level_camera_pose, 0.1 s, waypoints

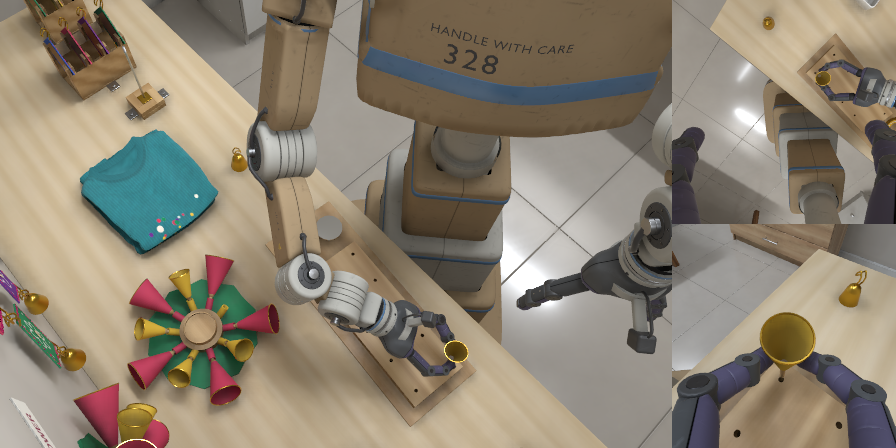R 213 1041 256, 79 57 -23, -26 -2 -96, 15, tips 0 -15 146, 0 16 146. L 316 705 230, 0 100 0, -100 0 9, 126, tips 0 75 146, 0 -74 147. Base. Camera 1130, 2 90 43, 100 -2 0
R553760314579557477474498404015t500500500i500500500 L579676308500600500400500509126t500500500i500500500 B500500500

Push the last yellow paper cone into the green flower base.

R538755321578558478490477403000t500504499i500493498
